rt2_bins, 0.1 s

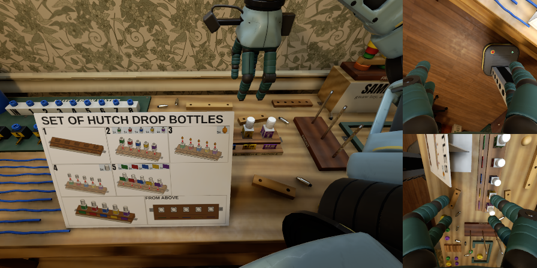R 360 -290 311, 0 0 -100, 89 -46 0, 59, tips 18 -38 131, 19 38 131, -19 38 131, -19 -38 131. L 329 403 242, 0 0 -100, 0 -100 0, 112, tips 19 66 131, 19 -66 131, -19 -66 131, -19 66 131. Base. Head -30 48. Camera 120 -40 519, 58 -34 -74, -51 -86 0

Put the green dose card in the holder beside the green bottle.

1 128 128 128 128 128 128 120 128 128 128 128 128 128 128 128 128 128 128 128 128 128 128 128 128 128 0 128 128 128 128 128 128 128 128 128 128 128 128 128 128 128 128 128
